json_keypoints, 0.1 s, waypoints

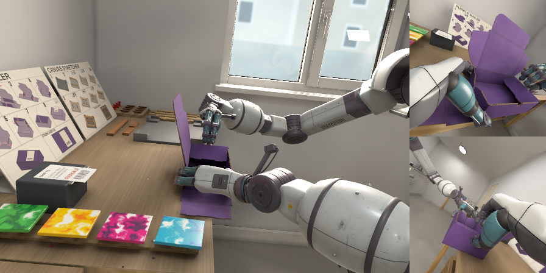R 755 -107 923, 6 69 -72, 5 72 69, 39, tips 22 25 153, 30 84 154, 6 85 154. L 756 96 867, 5 -85 -53, -100 -1 -8, 119, tips 22 15 150, 32 -139 147, 6 -135 152. Base. Camera 798 867 1227, -2 -96 -28, -99 -1 10
{"right": {"points": [747.7, -189.6, 1009.2, 753.9, -127.7, 902.5, 756.8, -85.7, 943.1], "thumb": [21.7, 25.3, 152.7], "index": [29.9, 83.6, 154.0], "middle": [5.9, 84.7, 153.7]}, "left": {"points": [749.0, 197.8, 930.7, 686.3, 95.0, 861.9, 824.8, 97.0, 873.0], "thumb": [21.5, 14.8, 150.2], "index": [31.5, -138.7, 146.8], "middle": [6.5, -135.3, 152.0]}, "base": [0.0, 0.0, 0.000]}

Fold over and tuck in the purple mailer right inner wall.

{"right": {"points": [748.2, -189.7, 1007.8, 754.6, -125.9, 902.7, 757.2, -86.4, 941.3], "thumb": [21.8, 29.4, 152.5], "index": [29.9, 83.8, 154.1], "middle": [5.8, 85.0, 154.3]}, "left": {"points": [749.0, 197.9, 926.7, 687.7, 94.9, 858.4, 823.5, 97.1, 868.9], "thumb": [16.5, 0.5, 152.7], "index": [31.3, -134.9, 148.4], "middle": [5.2, -124.3, 153.8]}, "base": [0.7, -0.3, 0.000]}
